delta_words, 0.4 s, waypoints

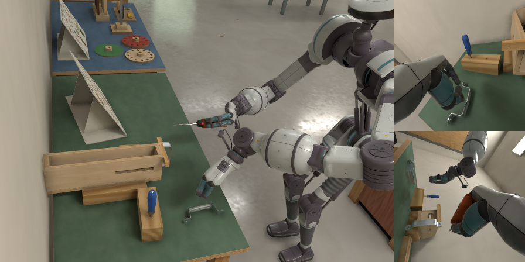R 158 890 1256, -91 14 -38, 26 -52 -82, 36, tips 26 31 154, 30 88 155, 5 86 154. L 149 983 937, -26 96 -1, 51 15 85, 0, tips 24 -46 134, 27 -71 135, 9 -54 92. Base. Camera 1888, 8 60 80, 99 -13 0

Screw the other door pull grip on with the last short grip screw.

R up 1 close 15t501528492i500482496m500493497 L right 38 down 17 away 3 tipaway 5 ccw 25 tipleft 4t500500500i500500500m500500500 B500500500
